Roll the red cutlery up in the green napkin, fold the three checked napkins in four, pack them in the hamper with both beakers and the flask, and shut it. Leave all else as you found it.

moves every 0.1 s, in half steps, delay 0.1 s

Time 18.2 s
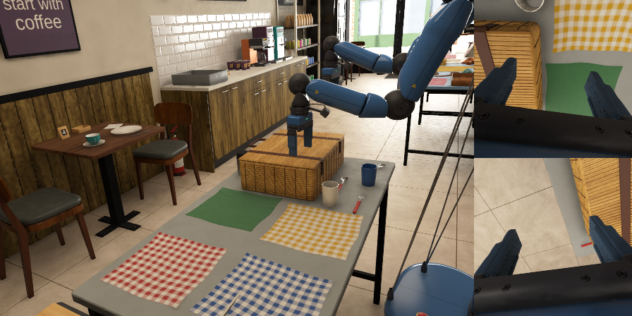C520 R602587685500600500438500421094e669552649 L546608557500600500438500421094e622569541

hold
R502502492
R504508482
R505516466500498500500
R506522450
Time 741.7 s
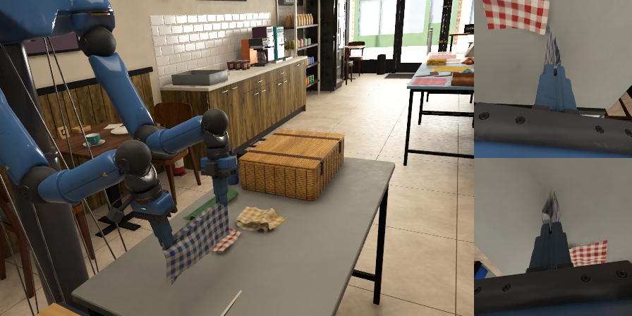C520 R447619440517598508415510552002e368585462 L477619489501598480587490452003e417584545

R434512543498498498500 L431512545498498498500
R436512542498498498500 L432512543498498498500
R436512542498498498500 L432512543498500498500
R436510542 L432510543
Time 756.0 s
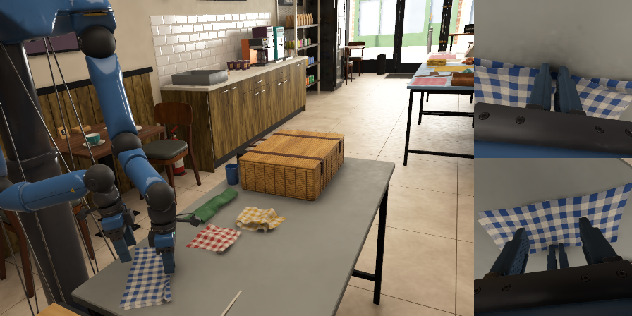C520 R412644469516599501488500599068e324596478 L438661470498600499512499401012e400588538

L500498500500500500512
hold
L500500500
hold
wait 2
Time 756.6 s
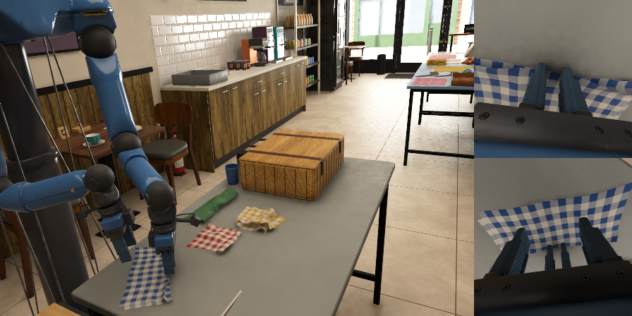C520 R412644469516599501488500599068e324596478 L438661470498600499512499401024e400588538

L500500500500500500512
hold
hold
hold
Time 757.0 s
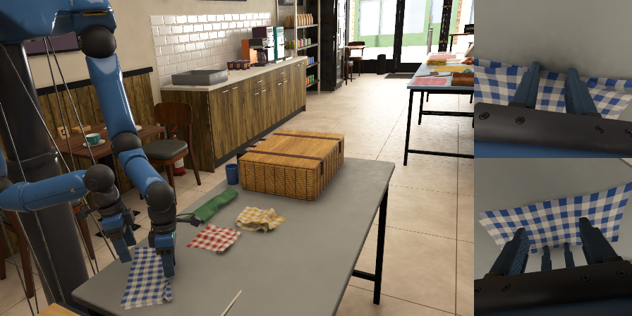C520 R412644469516599501488500599068e324596478 L439661470497600499512499401036e400587538

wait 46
L500500500500500500511
hold
hold
hold
hold
hold
L500498500500500500512
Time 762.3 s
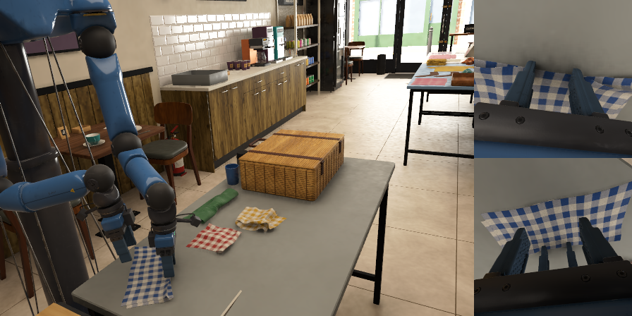C520 R412644469516599501488500599068e324596478 L439661470497600499512499401047e400587538

hold
L502500500
hold
L500500500500500500512
hold
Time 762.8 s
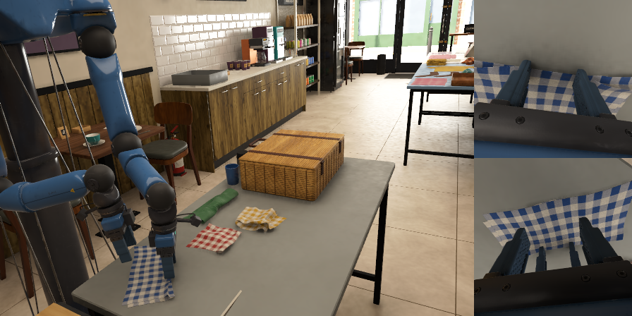C520 R412644469516599501488500599068e324596478 L439661470497600499512499401059e400587538

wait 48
L500500500500500500511
hold
hold
hold
hold
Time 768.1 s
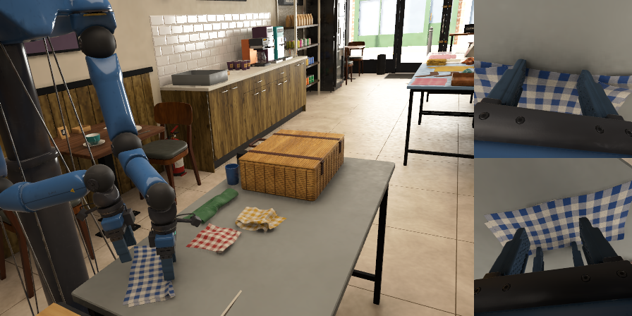C520 R412644469516599501488500599068e324596478 L439661470497600499512499401074e400587538

hold
L502498502500500500512
hold
L500500500
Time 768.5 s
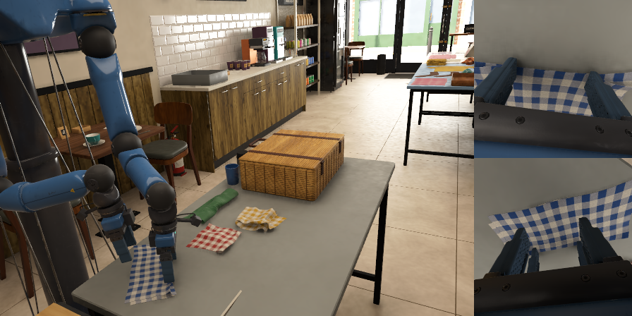C520 R412644469516599501488500599068e324596478 L439661470497600499512499401094e400587538

hold
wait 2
R500502502500490500500 L500498500500490502500
R499508504498480500500 L500498498500478502497
R501512506496474499500 L500496498500472502500
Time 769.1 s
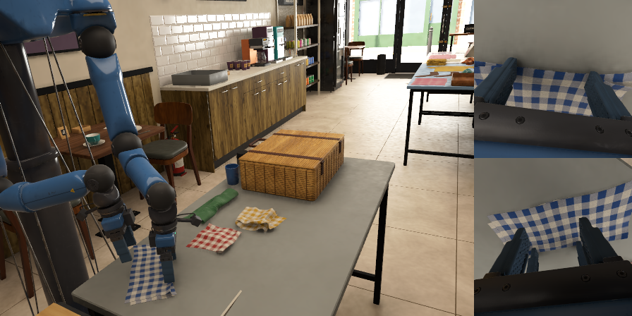C520 R412644469516599502485500599068e324596478 L439661470497600499515499401094e400587538

R498512508497470497500 L500496498500470502500
R499512506497468497500 L500496498502470502500
R499512506496468499500 L500496498502470502500
R501512506494468499500 L502498498500470502500
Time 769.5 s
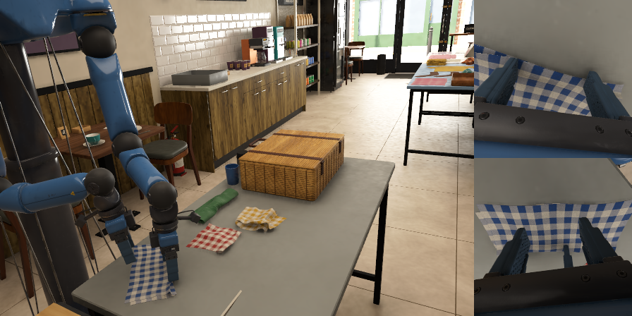C520 R412647471516599503464503593068e323596478 L439660470496600498537500407091e401587538

R501512506495468497500 L502498498500472502500
R498514508496468499500 L500496498502472502500
R498514508496470499500 L500496498502470502500
R499512506497470497500 L500496498502470502500
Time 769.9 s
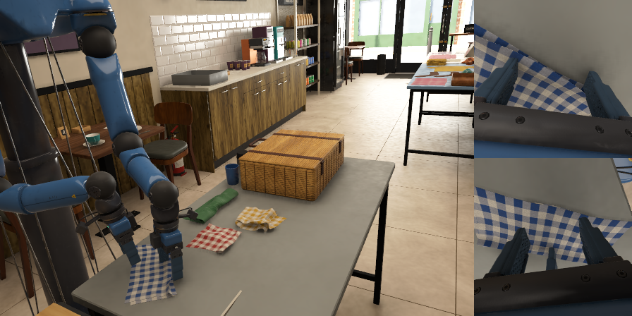C520 R412650472517599503442507581068e323596478 L439660469494600498557501418091e401587537

R499512506496468499500 L500496498500470502496
R499516506496468499500 L498496500499472504500
R501520506497472497500 L495498505501474506482
R501524504498482500500 L489498512500480510500
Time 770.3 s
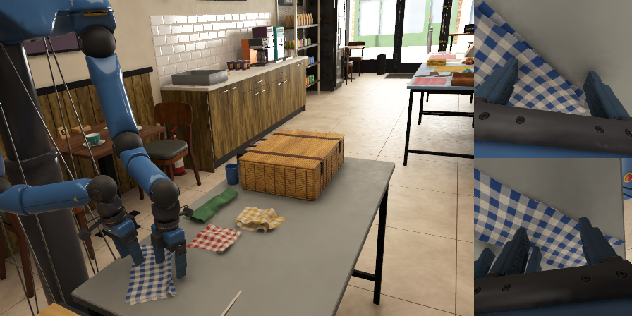C520 R412653473517598504424510564068e322596478 L439659469493600496574503433087e401587538

R503524503498492500500 L484498517499486514495
R504522501 L486502516498492512500
R502518500 L490506510498496508500
R502510500 L495504505499498504500
